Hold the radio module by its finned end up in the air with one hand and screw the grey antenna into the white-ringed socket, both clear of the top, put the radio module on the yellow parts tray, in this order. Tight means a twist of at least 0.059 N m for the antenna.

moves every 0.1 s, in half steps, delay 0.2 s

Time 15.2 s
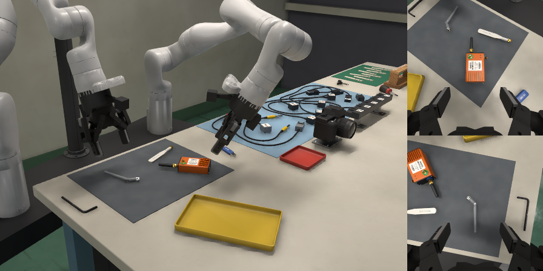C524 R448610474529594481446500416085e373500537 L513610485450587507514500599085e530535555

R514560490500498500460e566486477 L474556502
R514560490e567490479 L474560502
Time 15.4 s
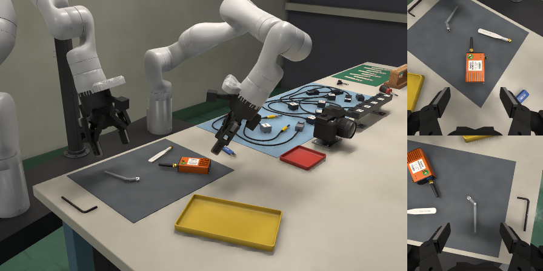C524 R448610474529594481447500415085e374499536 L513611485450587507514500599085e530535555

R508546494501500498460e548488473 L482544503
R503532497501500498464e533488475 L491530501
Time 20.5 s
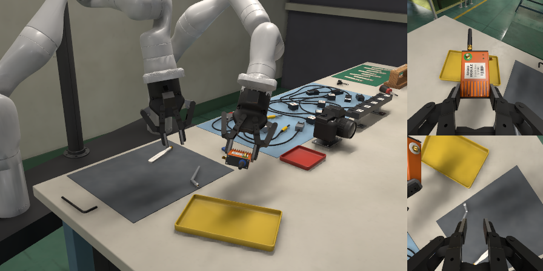C524 R488600468517596480403513482038e421516541 L528602453475567430403488523049e524511576

R531524528482528509500e557628545 L508502494
R531524528482528509500e553610525
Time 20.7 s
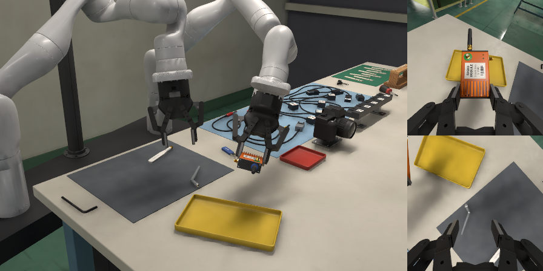C524 R492603472509594469400508494074e428535552 L533603452472567431404484523049e528516573

R530526526482528511500e548588509
R531526528482528511500
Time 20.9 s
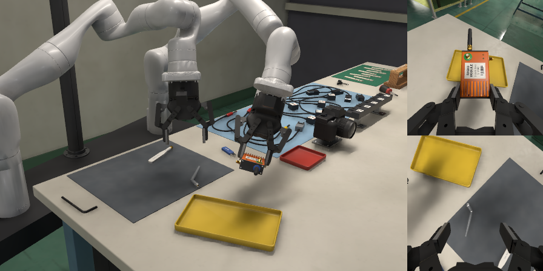C524 R495606476502592461400505505085e434547555 L533603451472567431404484523049e528517573

R528524525482528509500
R518514516490518505500
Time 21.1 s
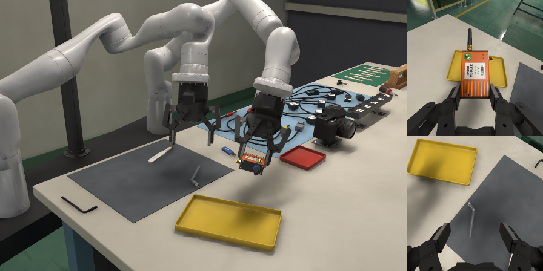C524 R498608478496590456401502513085e436552556 L533603451472567431404484523049e528517573

hold
hold
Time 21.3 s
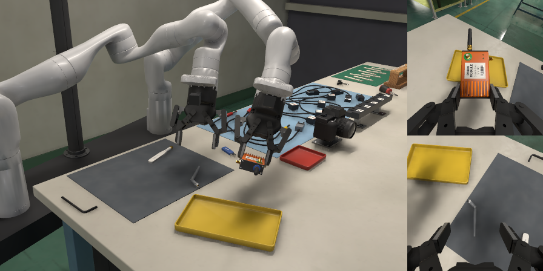C524 R501610481489586451403500522085e441559555 L533603451472567431404484523049e528516573

hold
R495532488500498500460
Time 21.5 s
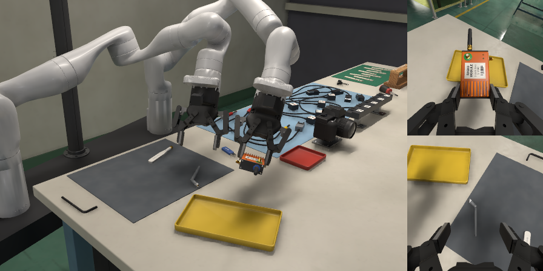C524 R501610481488586451403500523085e442561554 L533603451472567431404484523049e528516573

R493560477500498500460
R493564477500498500460
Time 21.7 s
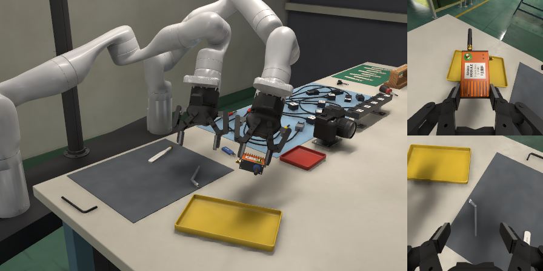C524 R501612480489586451403500523085e442562554 L533603451472567431404484523049e528516573

R495542484
R497534491500500500460
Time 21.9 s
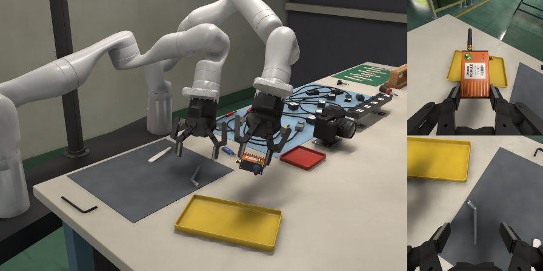C524 R500620477488586451403500523079e443566555 L533603451472567431404484523049e528516573

R498524493500500500462
R499512496
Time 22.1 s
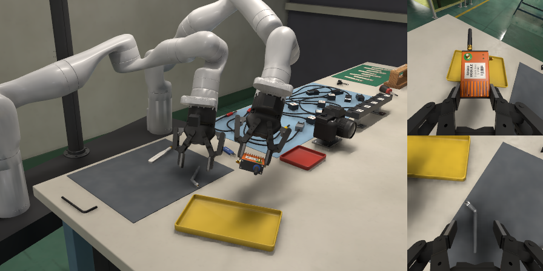C524 R499623476489587451403500522059e442567556 L533603451472567431404484523049e528516573

hold
hold
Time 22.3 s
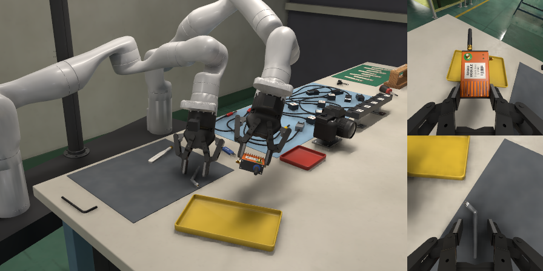C524 R499625476488587451403500523045e443568556 L533603451472567431404484523049e528516573

R499502502
hold
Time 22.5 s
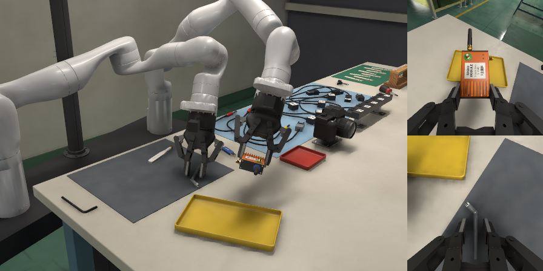C524 R499625476489587451403500522028e443569556 L533603451472567431404484523049e528516573

hold
R500502500500500500490
R500502500500500500490
R500502500500500500490
hold
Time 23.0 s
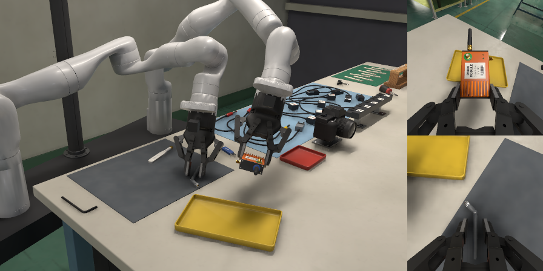C524 R499625476489586451403500522028e443569556 L533603451472567431404484523049e528516573

R500502500500500500474
hold
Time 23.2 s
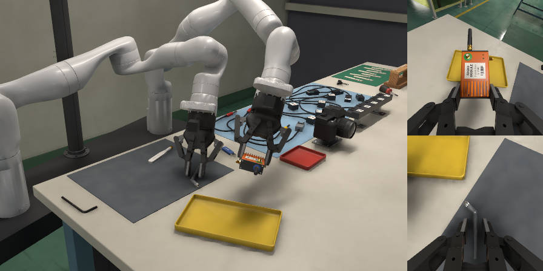C524 R499625476489586451403500522021e443569556 L533603451472567431404484523049e528516573

hold
hold
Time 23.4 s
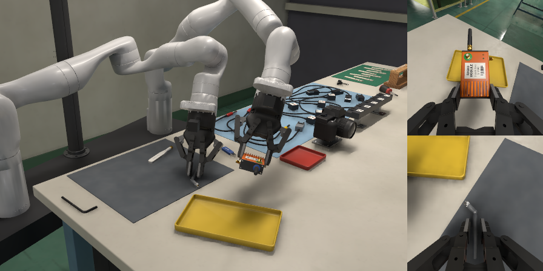C524 R499625476489587451403500522018e443569556 L533603451472567431404484523049e528516573

hold
hold
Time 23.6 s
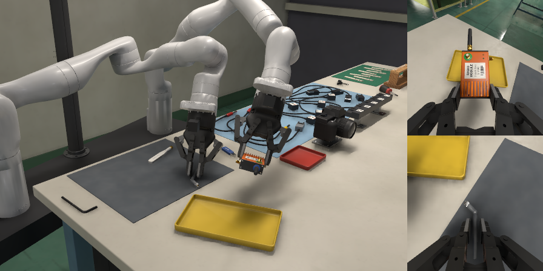C524 R499625476489586451403500522008e443569556 L533603451472567431404484523049e528516573

hold
hold
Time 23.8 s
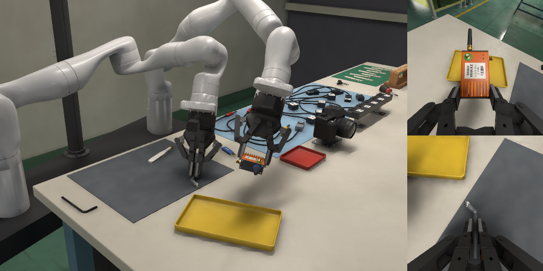C524 R499625476489587451403500522007e443569556 L533603451472567431404484523049e528516573

R500496500
R500484500
R500464494503496499500
R500450485509488497500
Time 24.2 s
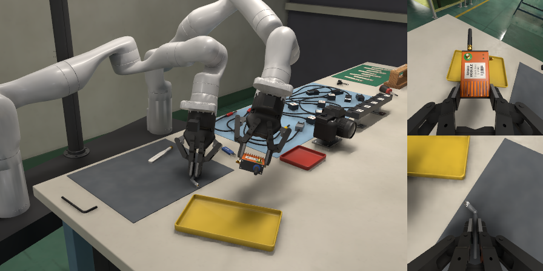C524 R499625476489586451403500522007e443568556 L533603451472567431404484523049e528516573

R499440470516480495500e487410481
R498432460521470492500e476362461
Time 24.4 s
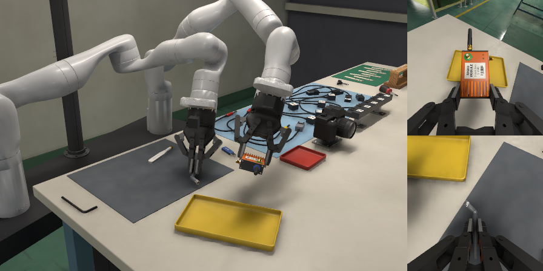C524 R499622476490587451402500521007e442566556 L533603451472567431404484523049e528516573

R496430453526464489500e463328436 L497500501
R495430448528462490500e457320409 L492500504
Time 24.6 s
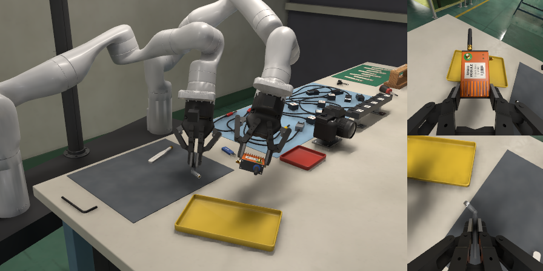C524 R499615473495590456401501514007e441557553 L533603451472567431404484523049e528516573

R495432448528460490500e453328383 L485498508
R496438446529460488500e453348362 L479498512
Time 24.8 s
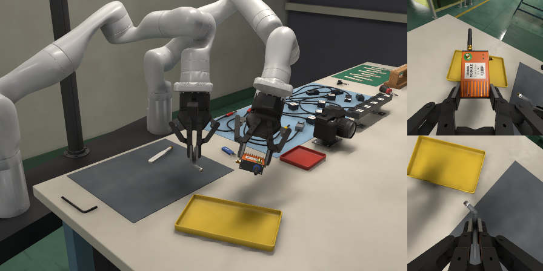C524 R499608467503594465400504500007e438538547 L533603451472567431404484523049e528516573

R496446444529462488500e459374349 L474498515
R500456446526464489500e473410358 L474500515
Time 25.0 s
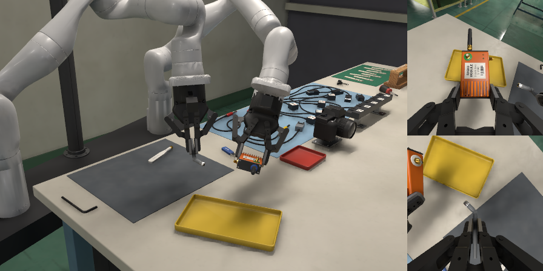C524 R498599460513597480402509482007e431511526 L531602453472567431404484523049e527515575

R511470457521470492500e503460396 L484498510500500500500
R522488469517478493500
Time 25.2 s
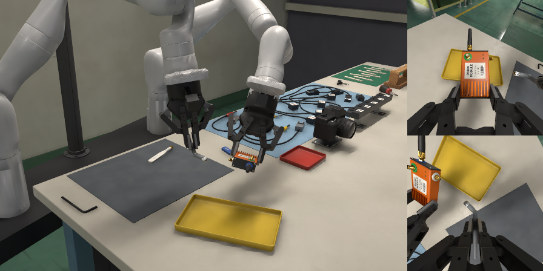C524 R498593454518598493406516470007e427501510 L528603454472567431404484523049e526513576

R527500481512488495500
R522504490507494498500
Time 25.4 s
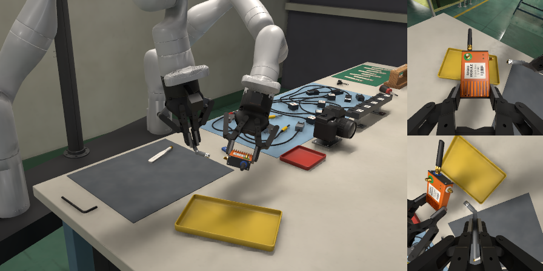C524 R499591450521598501409520463007e428500506 L527602455473567431404484523049e526512577

R513504498
hold
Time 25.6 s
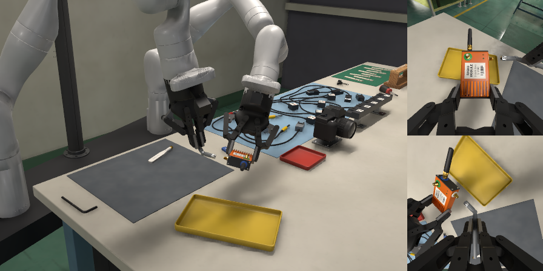C524 R502591448523597506412523459007e432500500 L527603455472567431404484523049e526512576

hold
hold
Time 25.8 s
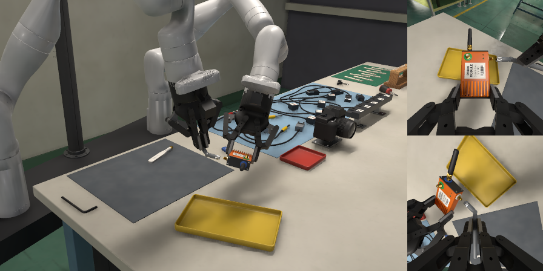C524 R504591448522597508412524458007e433501499 L527603455472567431404484523049e526512576

R504498501499500497500
R508496500
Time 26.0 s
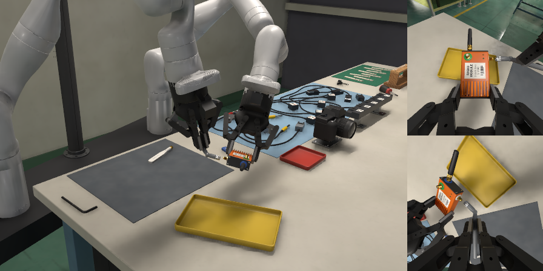C524 R504591448523597508412524458007e433501499 L527602455472567431404484523049e526512576

R508498500499500497500
R506500500
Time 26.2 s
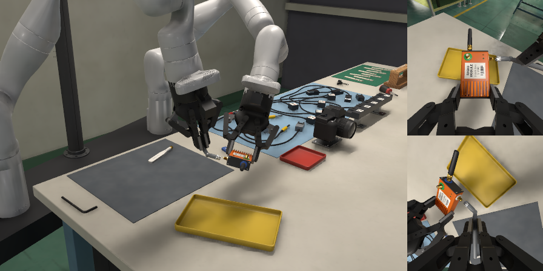C524 R504591448524597507413524458007e433501499 L527602455472567431404484523049e526512576

R504502499
R505500497
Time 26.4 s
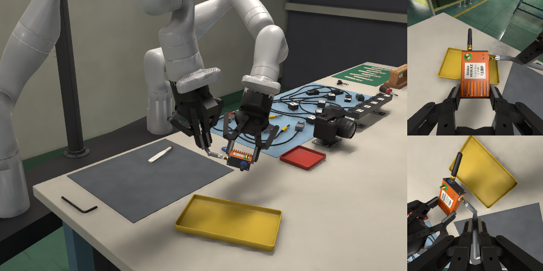C524 R505591448524597507413525458007e433501499 L527603455472567431404484523049e526512576

R505502497
R506502500
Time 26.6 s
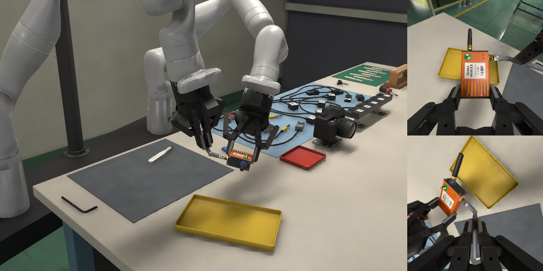C524 R505591448524597507413525458007e434502499 L527603455472567431404484523049e526512576

hold
R503500499
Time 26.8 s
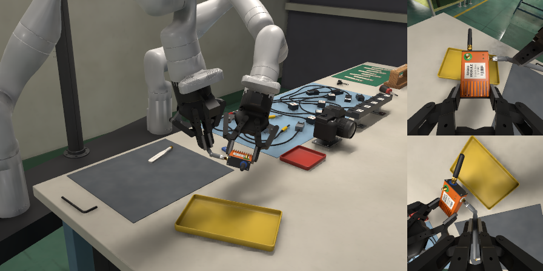C524 R506591447524597507413525458007e434502499 L527603455473567431404484523049e526512576

hold
hold
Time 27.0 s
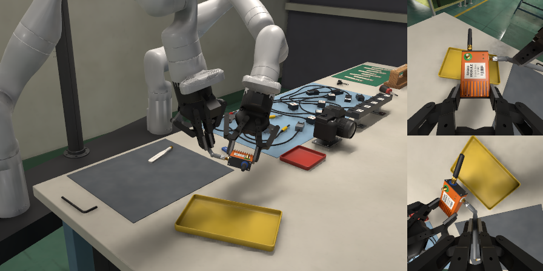C524 R506591447524597507413525458007e434502499 L527603455473567431404484522049e526512576

R499500496520504496500 L496500499498500499500
R500498492540508492500 L496500499496500501500
R499498489548510488500 L495500496493500502500
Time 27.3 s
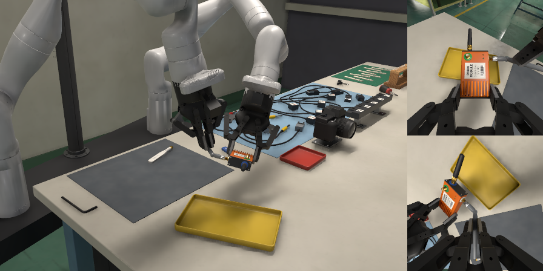C524 R506591447524597508413526458007e434502499 L527603455473567431404484522049e526512576

R500498494546508487500 L497500501
R499500491547508490500 L496502499495502503500
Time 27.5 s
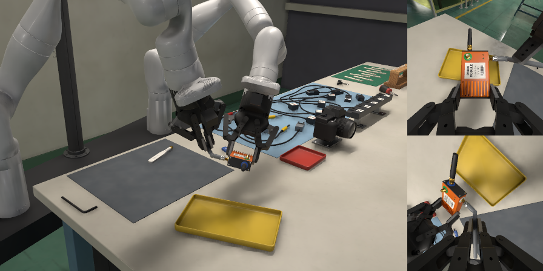C524 R506591446528593524413535467007e437502491 L527603455474566429404484521049e527513577

R499500491547508490500e523520407
R498500493547510490500 L498502499493502502500
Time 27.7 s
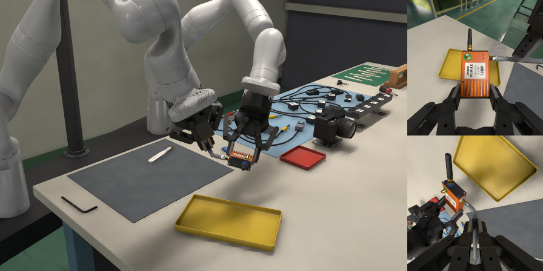C524 R506591445533586539414544476007e439503482 L527603455473564428404484522049e528513578

R496500492545510489500
R495500494532506491500 L499502502496500501500
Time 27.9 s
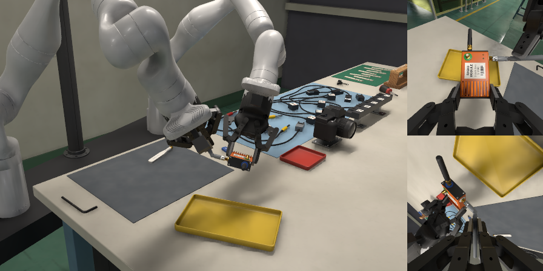C524 R505590444539574556415552490007e443506467 L527603455473563427404484522049e530514579

R495500496518504495500
R496498501509502499500 L501500503
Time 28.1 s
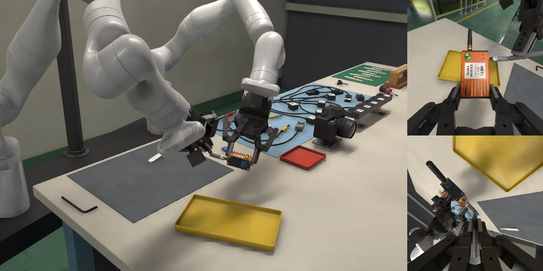C524 R505591444542565563417555498007e444508463 L527604455473562426404484522049e530515579

hold
hold
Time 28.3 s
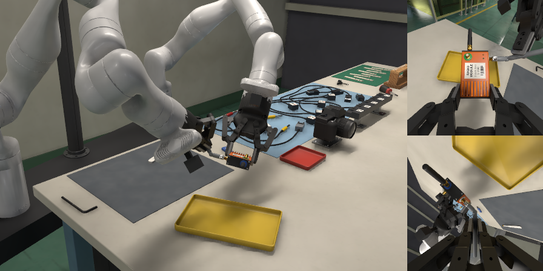C524 R505591444544561566418557502007e445510459 L526603455472561426404484523049e531515580

R500500500
R500500500500500500515
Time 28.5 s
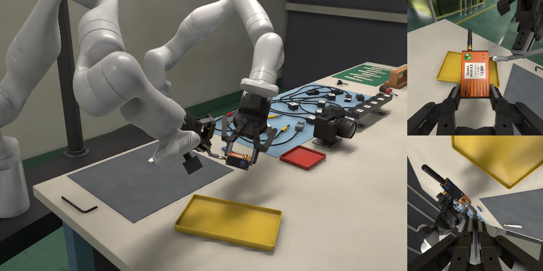C524 R504591443544561566418556503007e445510458 L526603455472561426404484523049e531515580

hold
hold
hold
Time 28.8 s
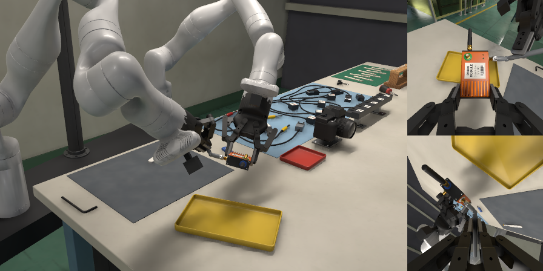C524 R505591444544561566418557503007e445510458 L526604455472561426404484523049e531515580

hold
hold
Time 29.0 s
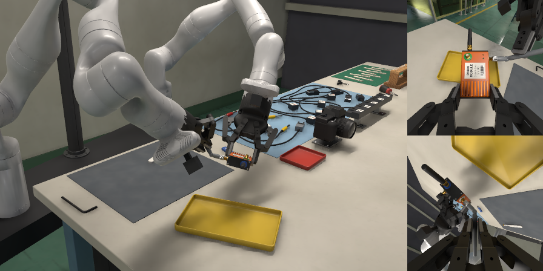C524 R504591443544561566418556503021e445510458 L527604455473561426404484522049e531515580

R501498498
R498494493
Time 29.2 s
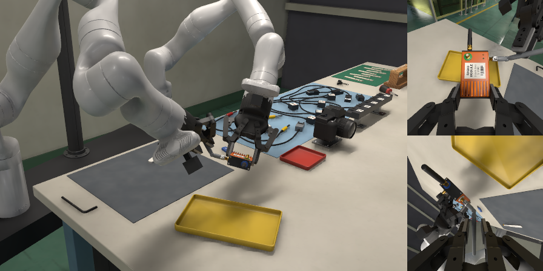C524 R504591443544561566418556503022e445510458 L527604455473561426404484522049e531515580

R493490487
R488488486498504499500 L498500499499496502500
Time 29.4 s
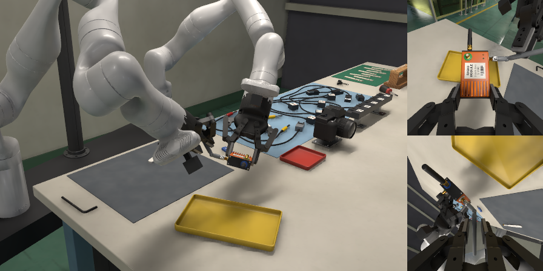C524 R505590443544561566418557503022e445510458 L527604455473561426404484522049e531515580

R484490485496506499500 L497500501501492504500
R488494492 L497500501501494504500
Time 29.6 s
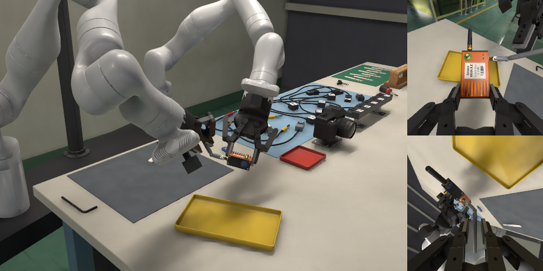C524 R504589442544561566418556503022e444509458 L527604455473561426404484522049e531515580

hold
hold
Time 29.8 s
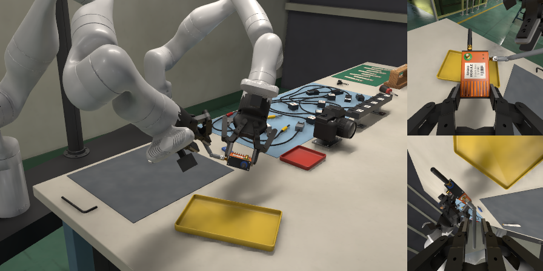C524 R502588440546562564418557504022e443508458 L526604455474561425404482520049e531515580

R500500500
R497498497498504499478 L498500499499498502500
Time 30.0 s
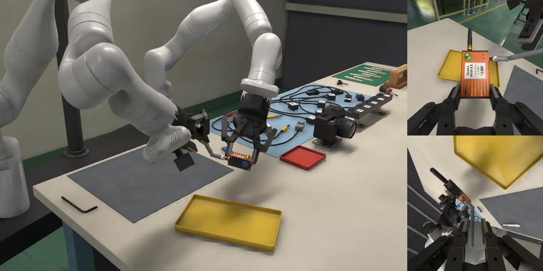C524 R502588440546562564418557504022e443508458 L526604455474561425404482519049e531515580

R474492483490514499500e463466524 L494500500503482509500
R455486471480526496500e439444548 L487502502509466519500
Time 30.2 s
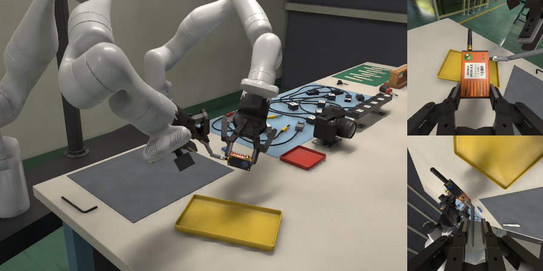C524 R501588440547562563418557505022e442507458 L526604455474561425404481518049e531515580

R467490477473534494500e446450580 L479500500509458524500
R497506495473532494500e470470604 L480500496509456524500
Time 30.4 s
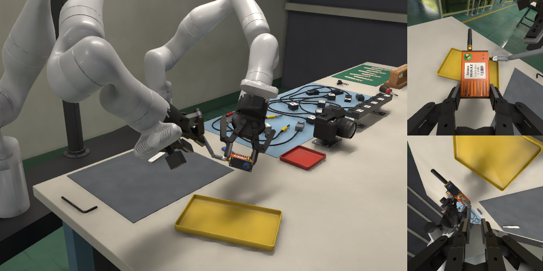C524 R496586436554565554420559508022e436501463 L525604455479561424404473506049e528512580

R519518520475528494500e481484609 L484500497508462521500
R527526534477524493500e474486603 L483496495507470519500
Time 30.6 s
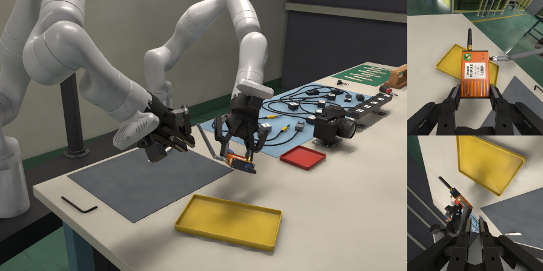C524 R496586436560568543422561511007e434499468 L523604455484562423406466492049e526510580

R534514540481518494500 L489498496506476514500
R535476517
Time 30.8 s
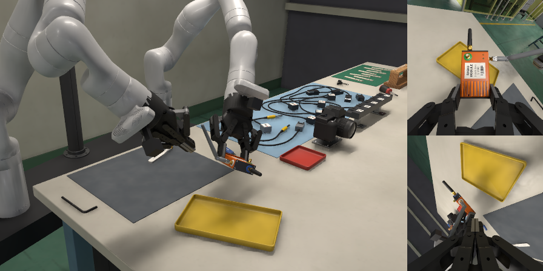C524 R498589438565569531425565514000e432498479 L521604454489563423411459479049e521507578

R538448493 L498498499502496501500
R538452464 L503498499
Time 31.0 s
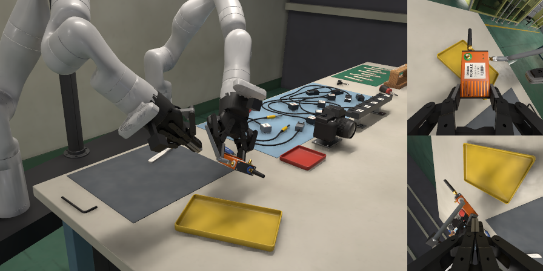C524 R502588442568569523427567514000e427496490 L520604454492565424415456471049e516505576

R536472446
R526500431
